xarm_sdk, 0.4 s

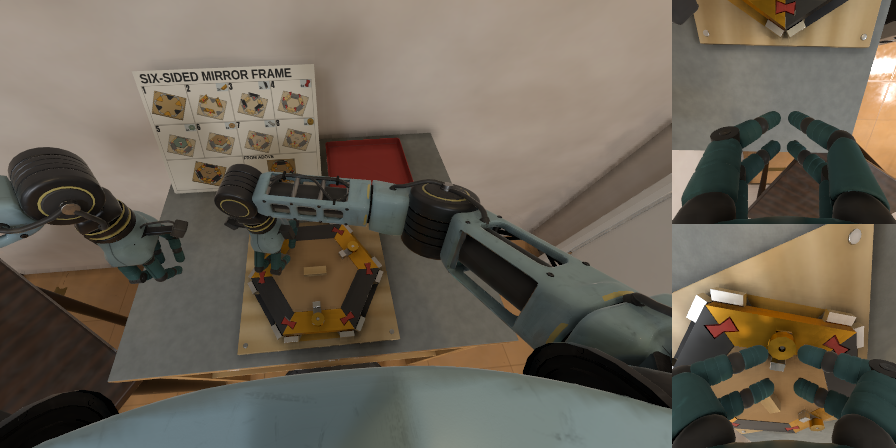R 389 91 42, -5 -15 -99, 95 -32 0, 24, tips 18 -21 108, 19 19 108, -19 17 107, -19 -17 107. L 341 290 140, 0 0 -100, -100 -1 0, 7, tips 19 12 131, 19 -11 131, -19 -12 131, -19 11 131. Base. Head -5 58. Camera 122 -4 588, 53 -5 -85, -9 -100 0
right.set_servo_cartesian([388.7, 91.0, 42.3, 179.9, 8.9, 71.5])
right.set_gripper_position(185)
right.move_thumb(18.5, -21.0, 108.2)
right.move_index(18.6, 19.4, 107.8)
right.move_middle(-18.6, 16.9, 107.3)
right.move_ring(-18.6, -17.4, 107.2)
left.set_servo_cartesian([340.6, 290.2, 140.3, -179.9, -0.2, -89.3])
left.set_gripper_position(53)
left.move_thumb(18.6, 11.9, 131.3)
left.move_index(18.6, -11.2, 130.8)
left.move_middle(-18.6, -11.6, 130.8)
left.move_ring(-18.6, 11.2, 130.9)
base.move(0.0, 0.0, 0.0)
head.move(-5.1, 58.0)

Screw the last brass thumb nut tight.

right.set_servo_cartesian([408.9, 94.9, 42.9, 180.0, 8.9, 130.0])
right.set_gripper_position(192)
right.move_thumb(18.5, -21.0, 109.2)
right.move_index(18.6, 20.4, 108.8)
right.move_middle(-18.6, 21.3, 108.9)
right.move_ring(-18.6, -21.3, 108.9)
left.set_servo_cartesian([340.5, 290.4, 140.2, -179.9, -0.2, -89.3])
left.set_gripper_position(55)
left.move_index(18.6, -11.6, 130.9)
left.move_middle(-18.6, -11.9, 131.0)
left.move_ring(-18.6, 11.6, 131.1)
base.move(0.0, 0.1, 0.0)
